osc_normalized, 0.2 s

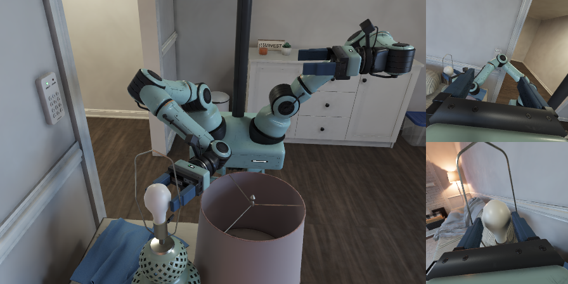R 574 -175 1042, 87 -50 0, -50 -87 0, 64. L 301 155 1287, -4 -100 -7, -100 4 6, 94. Camera 1123 -27 1511, -86 -5 -50, -7 100 1

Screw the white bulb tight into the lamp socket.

[-0.042, 0.013, 0.006, 0.001, 0.000, 0.083, -0.35, 0.000, 0.000, 0.000, 0.000, 0.000, 0.000, -1.00]
